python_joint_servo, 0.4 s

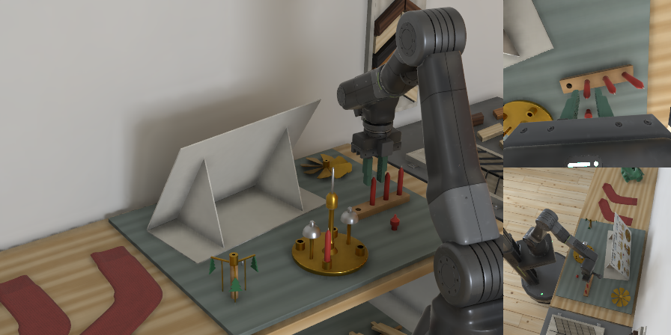R joints 44 38 81 0 61 -8, 385 -405 921, 0 0 -100, -60 -80 0, 28. Torso joints 411. Camera -128 1289 1806, 40 -80 -44, -90 -44 -1
arm.servo_j([0.769, 0.655, 1.419, 0.004, 1.065, -0.131])
arm.gripper.move(0.028)
torso.move(0.411)

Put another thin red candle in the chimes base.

arm.servo_j([0.769, 0.666, 1.427, 0.004, 1.048, -0.131])
arm.gripper.move(0.000)
